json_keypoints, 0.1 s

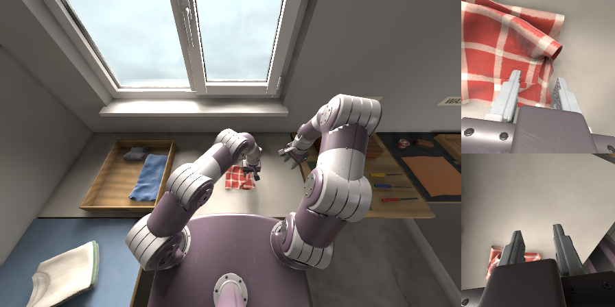R 426 -306 974, 0 0 -100, -87 -50 0, 40. L 430 -112 842, 0 0 -100, 0 -100 0, 46. Base. Head 0 55. Camera 16 -2 1647, 57 0 -82, 0 -100 0
{"right": {"points": [425.9, -305.6, 1094.2, 451.9, -290.7, 974.1, 399.5, -320.6, 974.2]}, "left": {"points": [429.3, -111.8, 962.2, 429.7, -145.5, 842.3, 430.0, -79.3, 842.0]}, "base": [0.0, 0.0, 0.000], "head": [0.000, 0.958]}

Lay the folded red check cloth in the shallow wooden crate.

{"right": {"points": [425.8, -305.4, 1094.2, 451.8, -290.5, 974.2, 399.4, -320.5, 974.3]}, "left": {"points": [428.2, -110.8, 987.2, 428.6, -144.5, 867.4, 428.9, -78.3, 867.1]}, "base": [0.1, 0.0, 0.000]}
